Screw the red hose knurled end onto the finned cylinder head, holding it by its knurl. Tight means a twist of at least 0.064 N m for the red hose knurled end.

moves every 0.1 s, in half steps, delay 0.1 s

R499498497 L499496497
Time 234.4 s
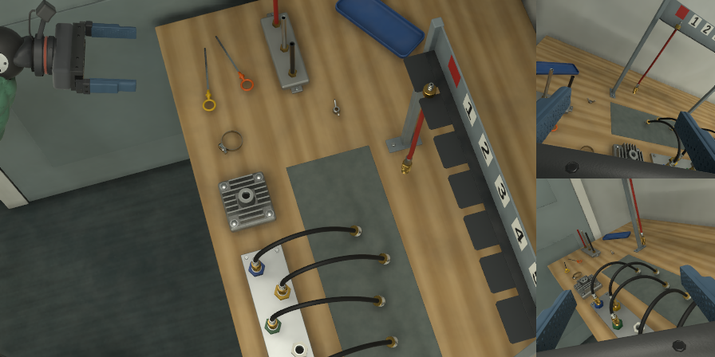C569 R498843291533522592594503466110e396894172 L437831429598520504509475404110e331897342

L513504494
L533516490502502501500
L556526483504502501500
L575536478506502500500
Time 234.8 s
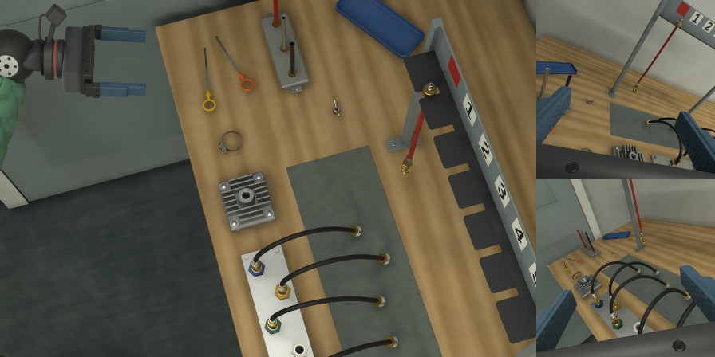C569 R498843291533522592594503466110e396894172 L444835427598520503508476403110e334898341

L584542475508504501500e553512479
L584542475508504502500e554510482
R496496499 L586542476506502502500
L587542474506502502460
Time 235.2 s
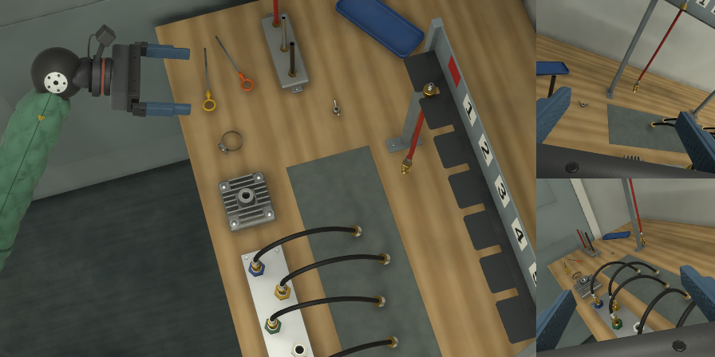C569 R498843291533522592594503466110e396894172 L463844422598521502506481402110e345900336

L586544476506504502460
L586542476506504502460e554506488
L586542476506504502463e556504485
L585540477506502502500e552502488
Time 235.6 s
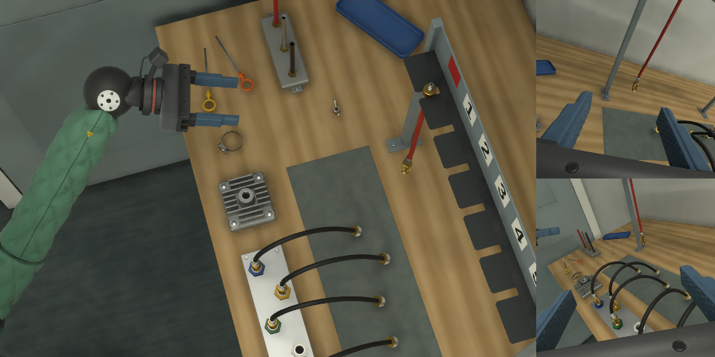C569 R498843291533522592594503466110e396894172 L483855417598522500503485401050e356901333

L583542477506502502500e549502491
L583542477506504500500e551502493
L586542476508504501500e554500495
L586542476508502502500e554498497
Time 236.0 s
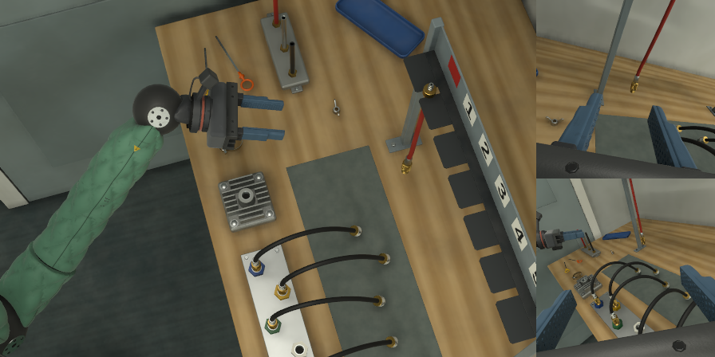C569 R498843291533522592594503466110e396894172 L502865412597523499501490400050e366902332

L583542477506502502500e554498497
L585544477506504502500e555496499
L586542476506504502500e556494502
L586542476506502502500e556494502
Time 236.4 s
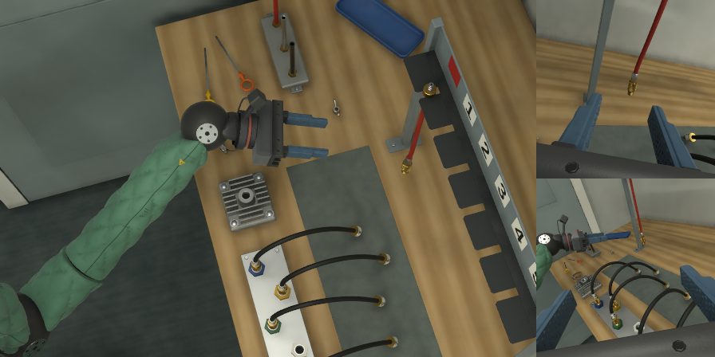C569 R498843291533522592594503466110e396894172 L522875407597524497498495400050e377901331

L583542477506502502500e556494502
L579540477506502502500e556492504
L565532481506502502500e547492505
L549524486504502501500e538492506
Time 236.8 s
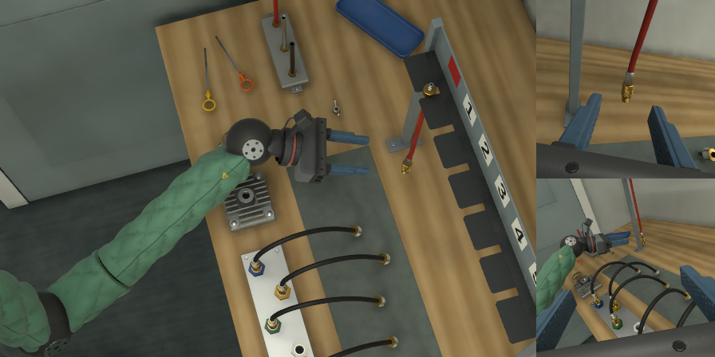C569 R498843291533522592594504466110e396894172 L539884403597526497497499400050e387900332

L526512492e524496504
L509502497e514498502
Le508498502
hold
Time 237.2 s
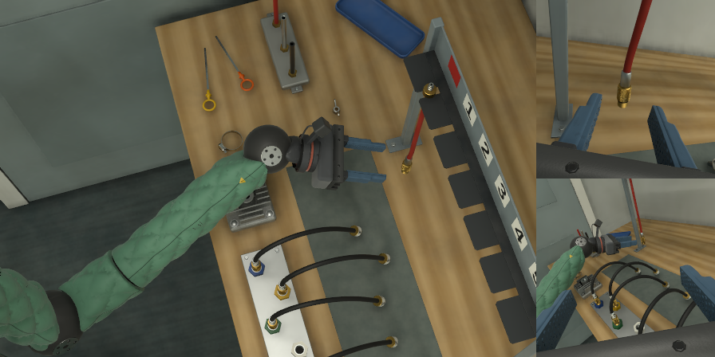C569 R498843291533522592594503466110e396894172 L543886402597526496496500400050e390899332

hold
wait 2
L496494501
hold
hold
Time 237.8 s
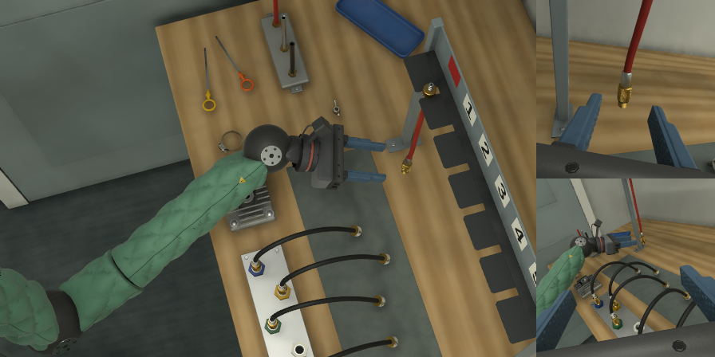C569 R498843291533522592594504466110e396894172 L543885402597526496496500400050e390899332

L500498500500500500486
L515502499
L530506499
L536508499
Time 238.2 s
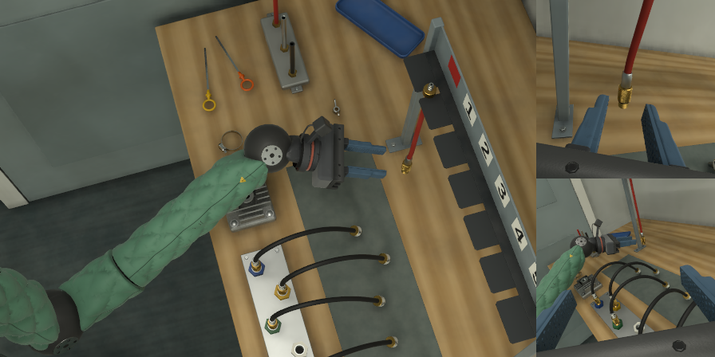C569 R498843291533522592594503466110e396894172 L545886402596526496496500400036e392898333

L536506499
L530504499e532492504
L523504499502500501500e529492501
L520502498e526494504
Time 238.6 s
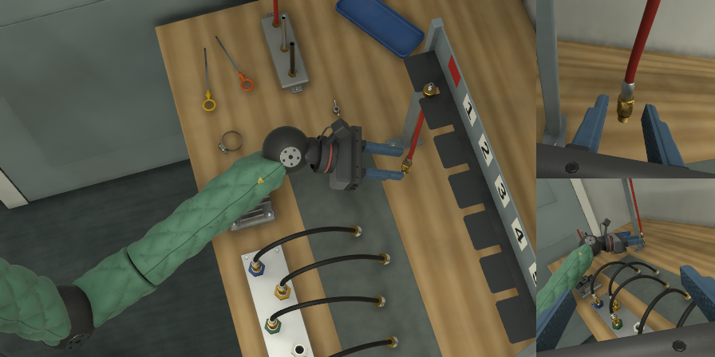C569 R498843291533522592594504466110e396894172 L553888402596526496496500400036e398897334

L517504499e523494506
L510500501
hold
hold
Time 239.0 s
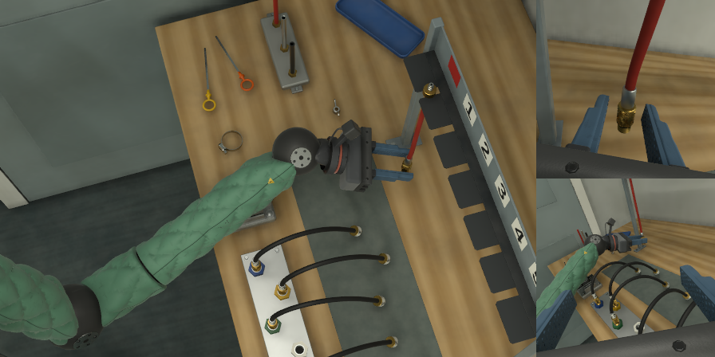C569 R498843291533522592594503466110e396894172 L556889402596526497496500400036e400897334

L498498499500500500464
hold
hold
L498496499
hold
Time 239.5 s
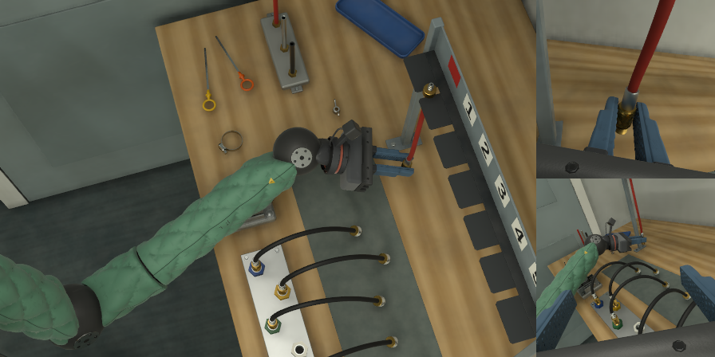C569 R498843291533522592594503466110e396894172 L556889402596526497496500400016e400897334

hold
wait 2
L480488496
L461482489
L446482486
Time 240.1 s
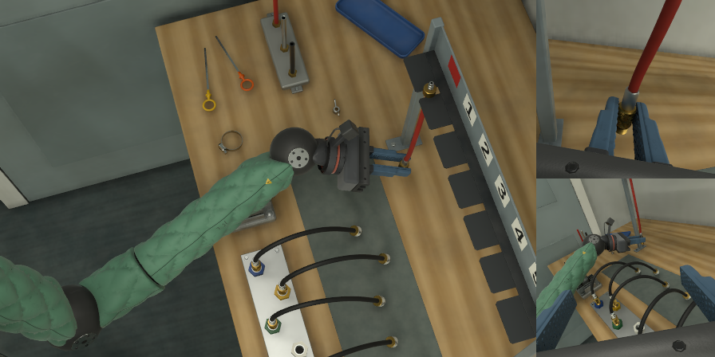C569 R498843291533522592594504466110e396894172 L552888401596527497496500400016e397897333

L436486483e456510479
L432490482e453510476
L434494483e452508478
L434498485e450508479
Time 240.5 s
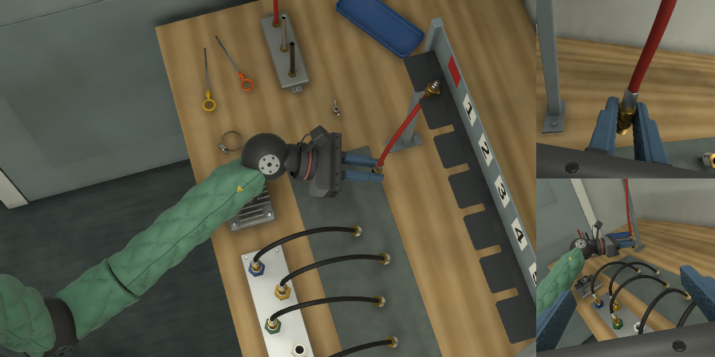C569 R498843291533522592594503466110e396894172 L538886397596527497496501400016e385900327

L436500483e449506481
L444500486e457504484
L457498490
L477498494
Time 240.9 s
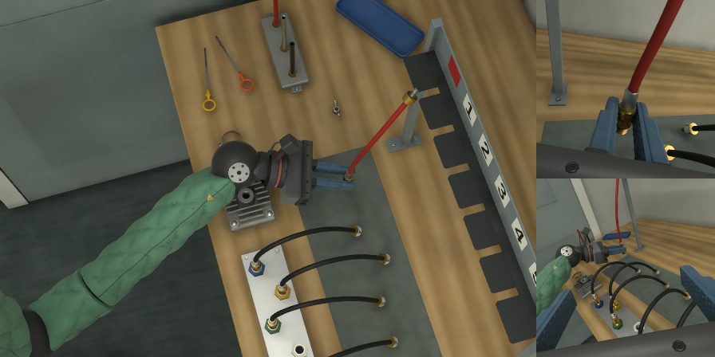C569 R498843291533522592594503466110e396894172 L527886394596527497496500400016e375901323

L492496498
hold
hold
hold
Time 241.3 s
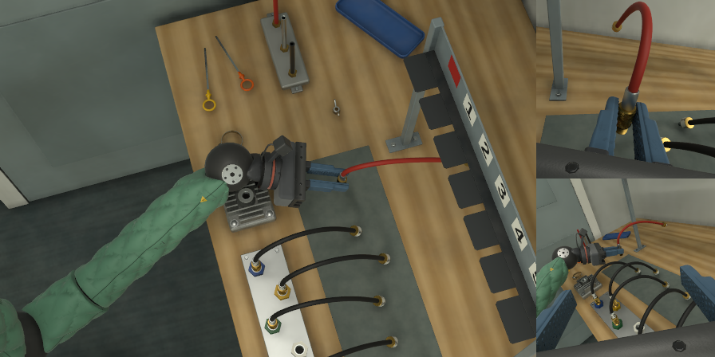C569 R498843291533522592594504466110e396894172 L526886394596527497496500400016e374901323

hold
L497496501
hold
hold
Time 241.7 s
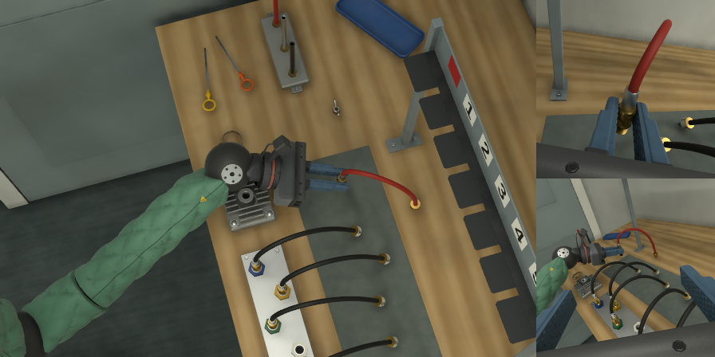C569 R498843291533522592594503466110e396894172 L526886394596527497496500400016e374901323

hold
hold
hold
hold
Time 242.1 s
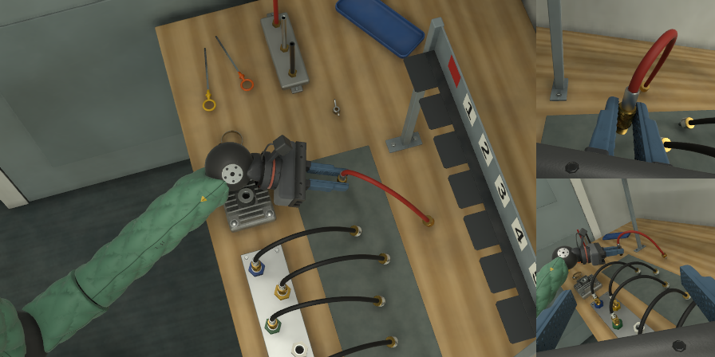C569 R498843291533522592594504466110e396894172 L526886394596527497496501400016e374901323

hold
hold
hold
Le496502518
Le484504535
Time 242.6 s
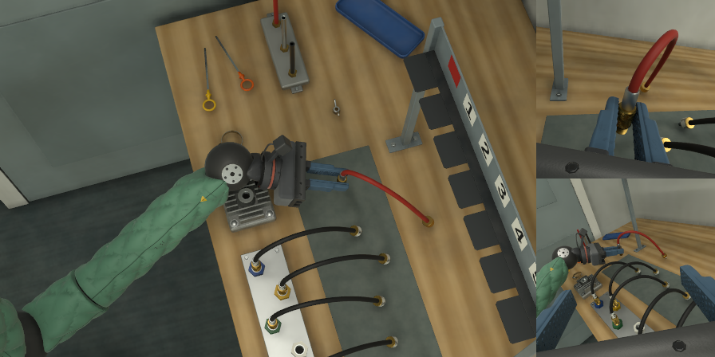C569 R498843290533522592594504466110e396894172 L526886394596527497496500400016e373901324

Le479502546
Le478502548
L487496500e474500536
L463498498498498499500e463500509
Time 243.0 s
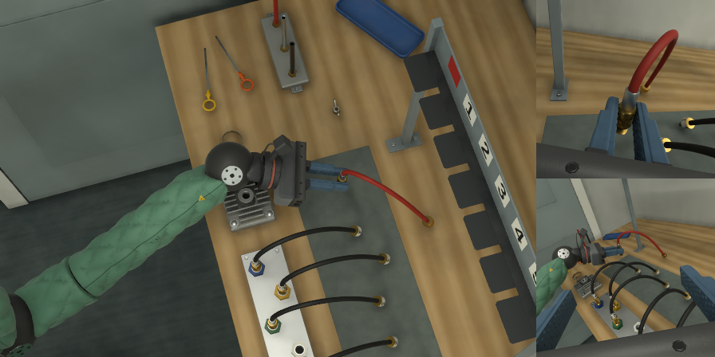C569 R498843291533522592594503466110e396894172 L525886394596527497496501400016e367902333

L435496498499496497500e446500484
L412496499501494498500
L399496499501492498500
L396500497499492497500
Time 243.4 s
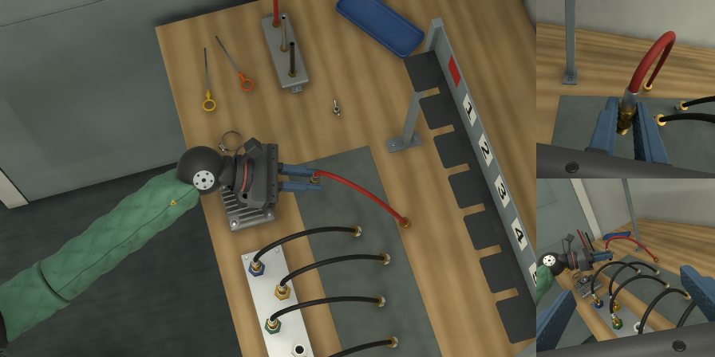C569 R498843291533522592594503466110e396894172 L508886394596526501501500400016e351901327

L399504499499494496500
L404510498501494498500e399482492
L414514499501494498500
L433512499
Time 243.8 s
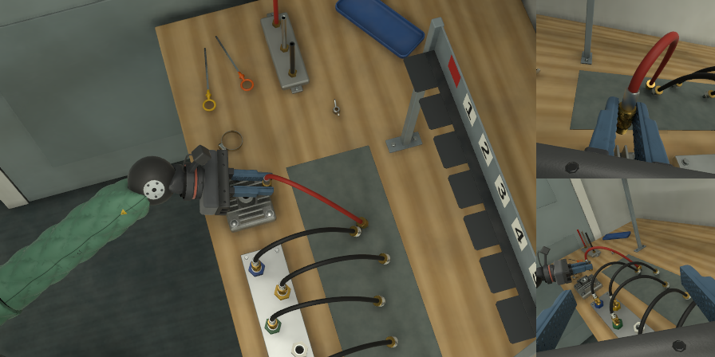C569 R498843291533522592594503466110e396894172 L487889393597525506506500400016e329897323

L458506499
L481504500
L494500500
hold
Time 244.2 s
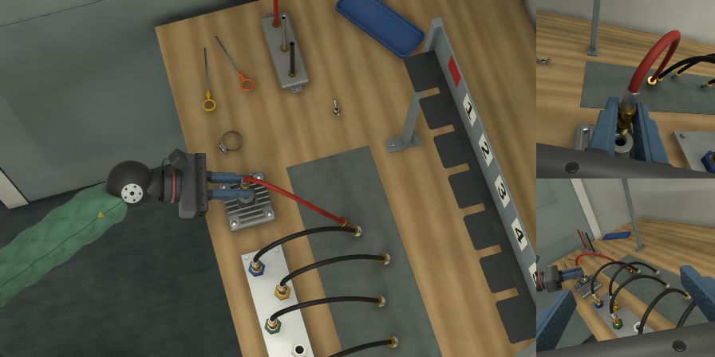C569 R498843291533522592594504466110e396894172 L481890393597525506506500400016e323895323

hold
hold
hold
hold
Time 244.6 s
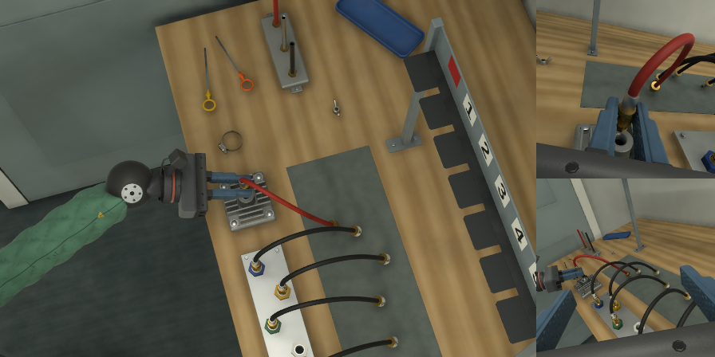C569 R498843291533522592594503466110e396894172 L481890393597525506506500400016e323895323

hold
L499504497499500508500e505502504
L497510495499498516500e512504502
L497510497498500518500e518504497
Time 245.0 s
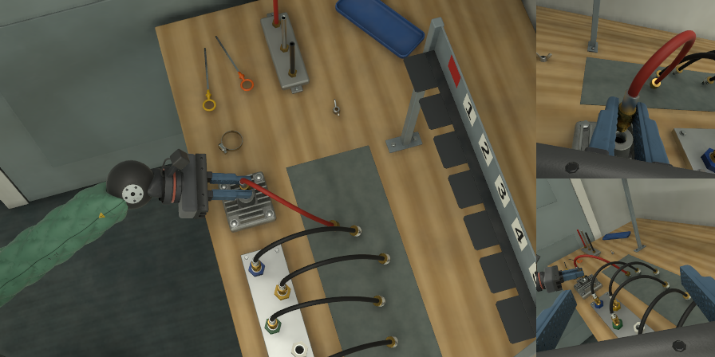C569 R498843291533522592594503466110e396894172 L481891392595530507507500400016e324895323

L495510496498500518500e514504509
Le506502515
L498500499499500504500
hold
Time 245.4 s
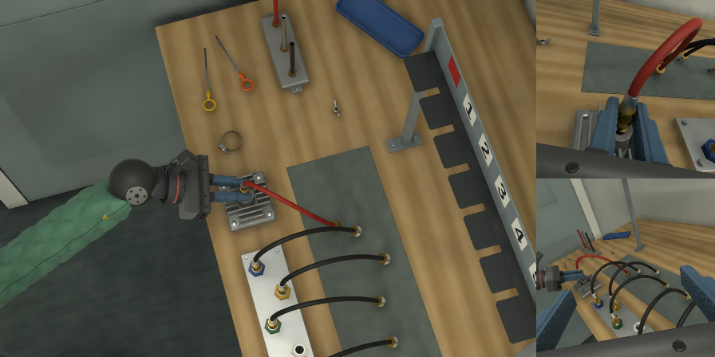C569 R498843291533522592594503466110e396894172 L481893392592539506507500400016e325896324

hold
hold
L498500499
L498504499
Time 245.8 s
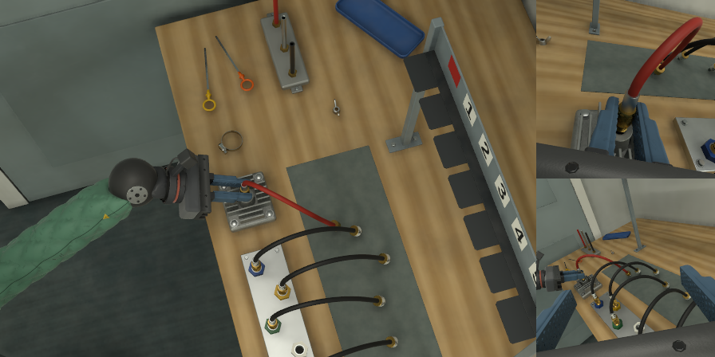C569 R498843291533522592594503466110e396894172 L481893392592539506507500400016e325896324

L497506501
L497506501
hold
L498500499
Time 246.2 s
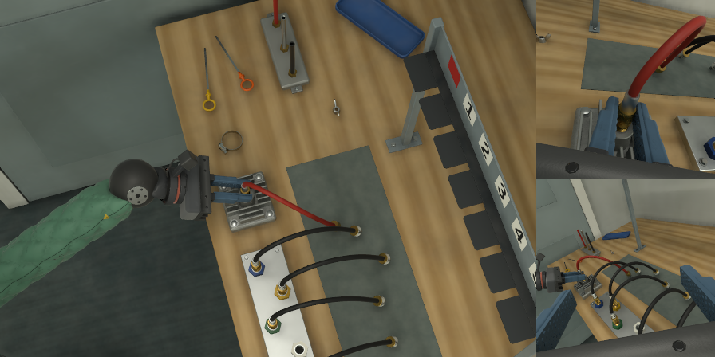C569 R498843291533522592594503466110e396894172 L481894392592539506507500400016e325896325

hold
hold
L498500499500510500500
L499500497502520501500
L499500497502530501500
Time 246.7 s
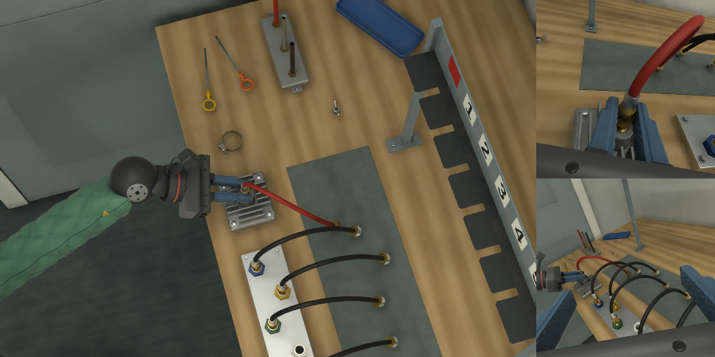C569 R498843291533522592594504466110e396894172 L481894392592539499499500400016e322895333

L499500497500538500500
L499500497500540500500
L497500497502540501500
L497500495502540501500
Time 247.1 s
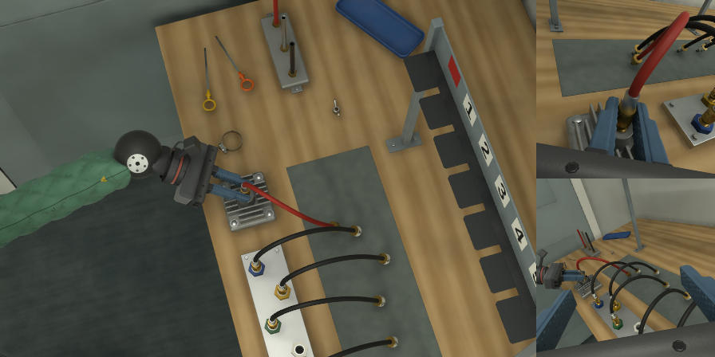C569 R498843291533522592594503466110e396894172 L481894391588538472470499405016e316890361

L497500495502540501500
L497500495502540501500e523480585
L497502495502540501500
L497502495502540501500
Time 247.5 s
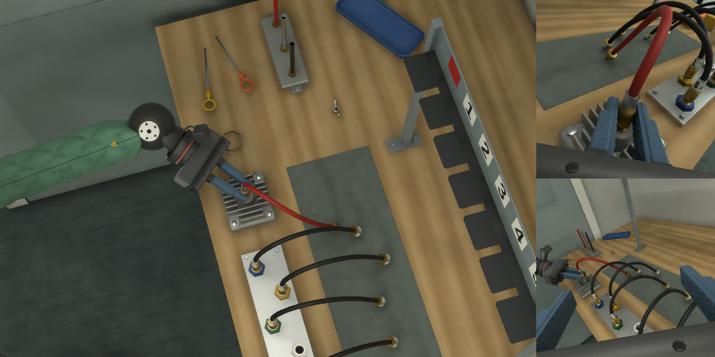C569 R498843291533522592594503466110e396894172 L481894391576538447443499418016e320885381

L497502495502540501500
L497502497503540499500
L495502496503540499500e552484561
L495502496502540501500
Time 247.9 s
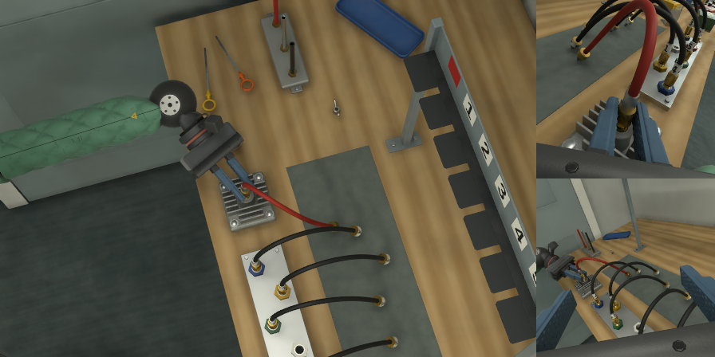C569 R498843291533522592594503466110e396894172 L480894390556538427421500439016e328881395

L495502496502542501500
L495502496503540499500
L495502496503540499500
L495502496502540501500e564484542
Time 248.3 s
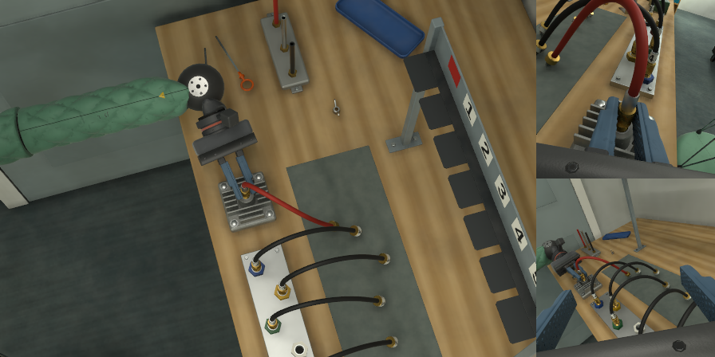C569 R498843291533522592594503466110e396894172 L479894390532538413406500466016e340876408

L494502498502540501500
L494502498503532499500
L496502499503524499500
L496498499503514499500
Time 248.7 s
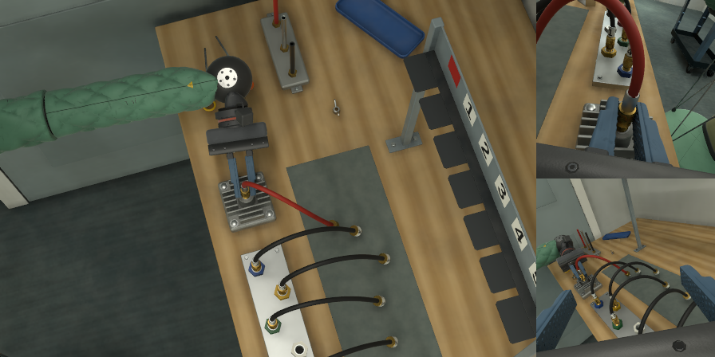C569 R498843291533522592594503466110e396894172 L479894390509538408400500490016e350873414

L496494499
hold
hold
L498494499502500501515
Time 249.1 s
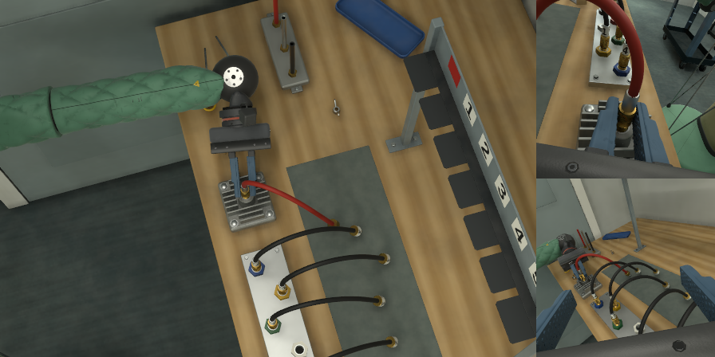C569 R498843291533522592594503466110e396894171 L479894390507538408400500492016e351873415

hold
hold
hold
hold
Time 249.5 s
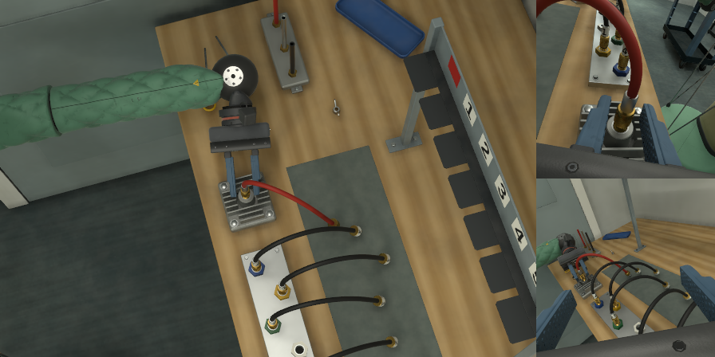C569 R498843291533522592594503466110e396894171 L479894390507539408400500492031e351872415

L499498497500488500500
L501498496498472499500
L501498496496454499500e440530447
L503498499495440496500
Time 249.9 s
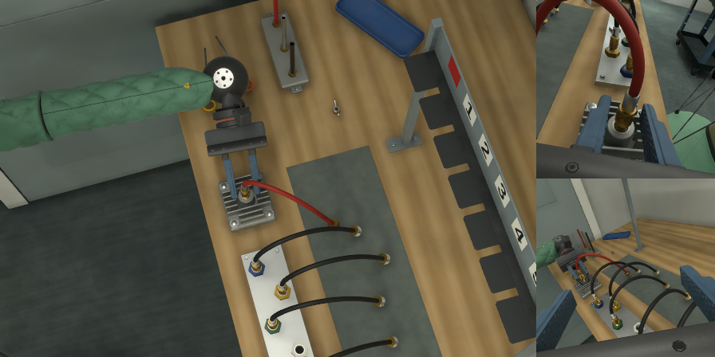C569 R498843291533522592594503466110e396894171 L479894390525537411404500473031e343876410

L503498499495432496500
L506496500495432496500e422538397
L506498502495432496500
L505500504495432496500
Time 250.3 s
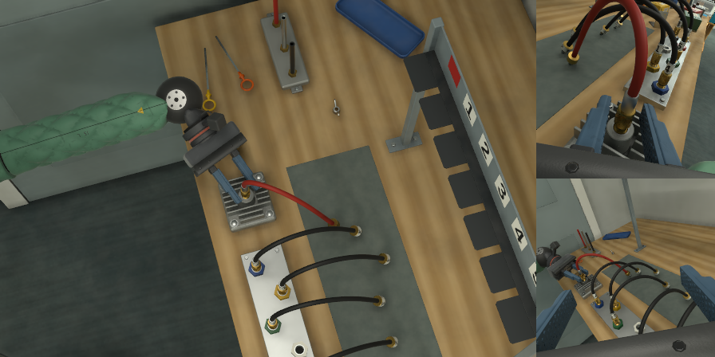C569 R498843291533522592594503466110e396894171 L481894390566533433429500430031e325883388

L505500504496430494500e447536365
R499498497 L503498503498430493500
L501496504498432493500e479534339
L501498504498430493500e487526346
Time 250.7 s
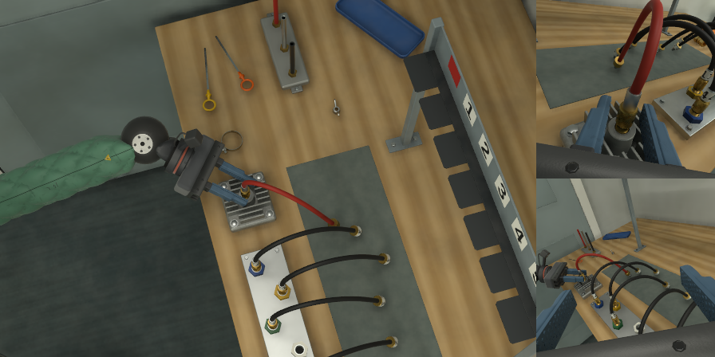C569 R498843291533522592594503466110e396894172 L481895392592529473472500404031e315890358

L501498503500440494500e505522356
L499496502502454494468
L499496502501472498500
hold
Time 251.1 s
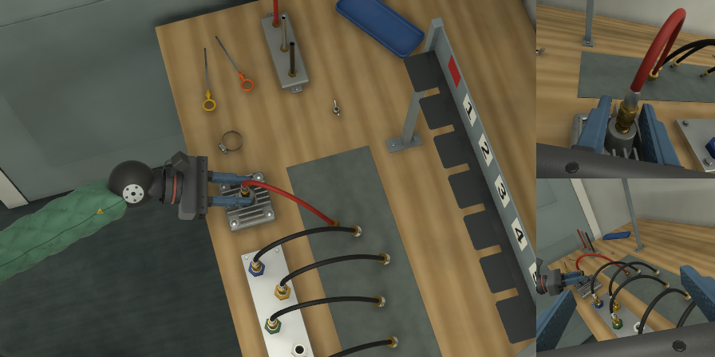C569 R498843290533522592594504466110e396894172 L481895392596526505506500400017e318894330

hold
hold
L500496500501510498500
L501496498501522498500
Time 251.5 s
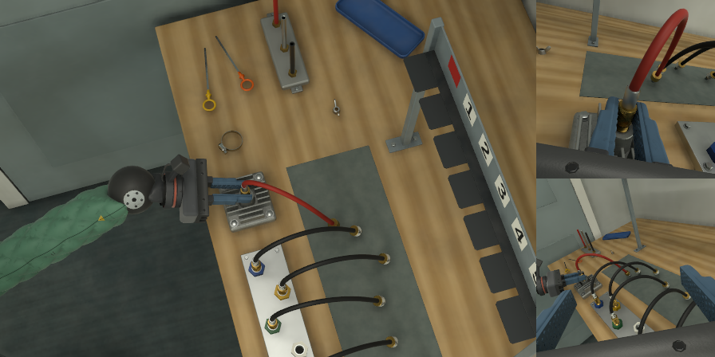C569 R498843290533522592594504466110e396894172 L481895392596526504504500400016e317894333

L501498498500534500500e478482623
R497498501 L501498496500542500500
L499498496500548500500e496470648
L500498494502550501500
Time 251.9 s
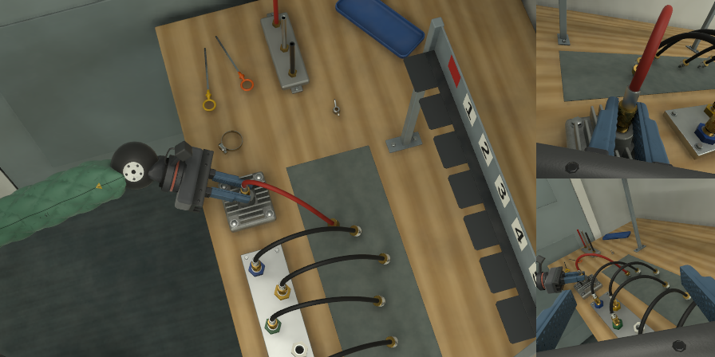C569 R498843291533522592594503466110e396894172 L481895391593526474473499404016e312888362

L500498494502550501500
L500498494502552501500
L500498494503550499500e549484588
L498498493503550499500
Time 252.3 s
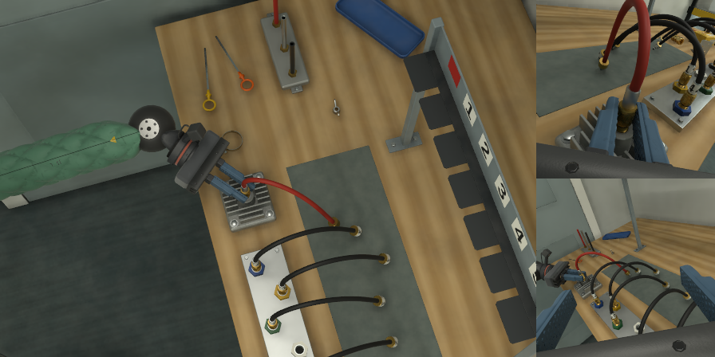C569 R498843291533522592594503466110e396894172 L481895390577526441439500421016e318883385

L498498493502550501500
L497498495502550501500
L496498494501552498500
L496498494501550498500
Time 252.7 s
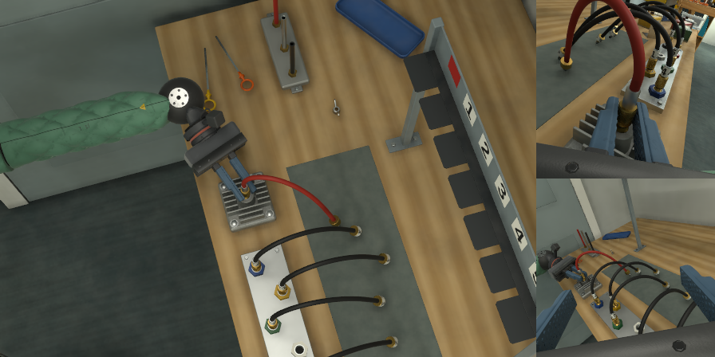C569 R498843291533522592594503466110e396894172 L480895390549525417414500449016e331878402

L496498494503550499500e584480559
L496498494503550499500
L495498496501544498500
L495498496501534498500
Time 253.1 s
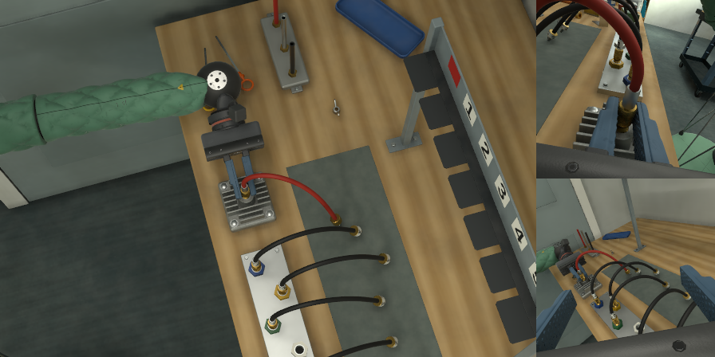C569 R498843291533522592594503466110e396894171 L479895389517525405402500483016e347873414

L496498499503522499500
hold
hold
L498498499500500500515
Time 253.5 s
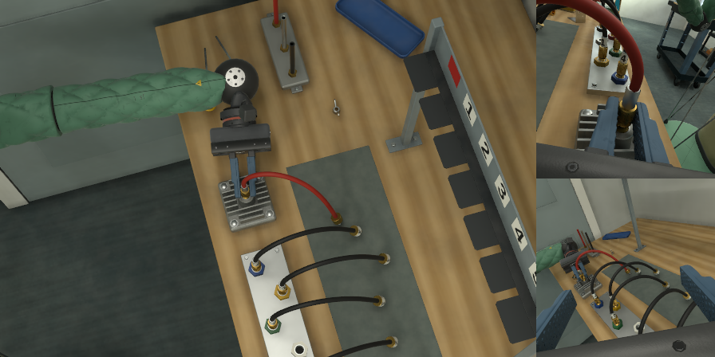C569 R498843291533522592594503466110e396894171 L479895389508526404400500492016e351872416

hold
hold
hold
L499496497
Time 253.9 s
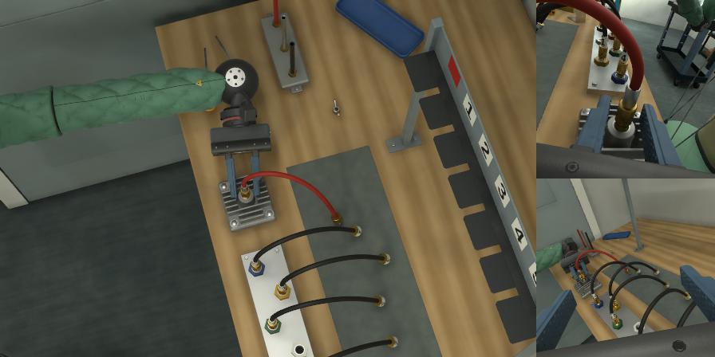C569 R498843291533522592594503466110e396894171 L479895390508525404400500492031e351872416

L499496496503488499500
L501496496502472501500
R497496497 L501496498500454500500e433524453
L503498499500440500500
